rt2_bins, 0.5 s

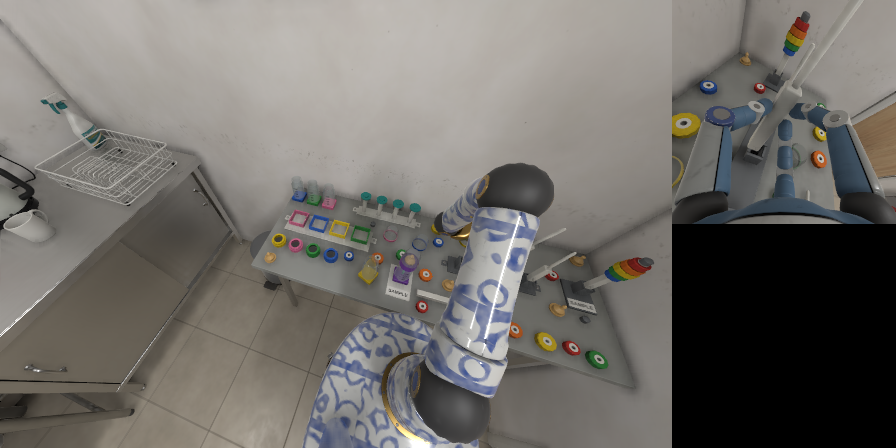R 520 -256 982, 9 -96 -28, -99 -8 -6, 19, tips 0 -23 147, 11 9 146, -12 9 145. Base. Camera 10 174 1592, 56 19 -80, 32 -95 0

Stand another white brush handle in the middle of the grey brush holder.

0 123 131 109 95 136 115 248 128 128 128 128 128 128 128 128 128 128 128 128
